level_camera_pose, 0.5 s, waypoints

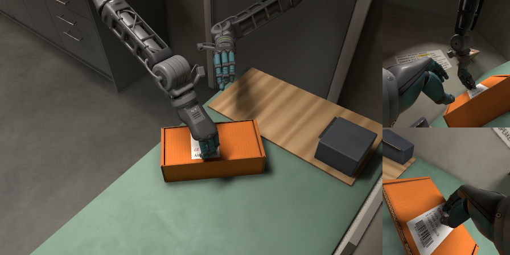R -15 693 558, 2 100 0, 55 -1 -84, 14, tips 15 31 124, 21 60 125, 4 61 125, -13 63 122. L 38 626 738, -2 54 -84, 3 84 54, 46, tips 15 -16 125, 21 -78 125, 4 -78 125, -12 -78 122. Base. Camera 1608, -6 74 67, 100 8 0
R496673390502600500555499416014t500500500i500500500m500500500r500500500 L510656434498554416503584554046t500500500i500500500m500500500r500500500 B500500500

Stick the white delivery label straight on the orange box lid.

R494665391502600500555498416053t500482500i500521500m500520500r500518500 L510657435498554416503584554047i500501501m500501500
